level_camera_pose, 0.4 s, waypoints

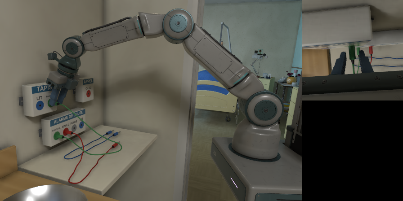R -348 188 806, -39 91 15, 35 0 94, 29. Base. Camera 408, 1 20 98, 100 -5 0
R413547451461591515535500594029 B500500500

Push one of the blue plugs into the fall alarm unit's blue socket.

R436542451466591524557500582029
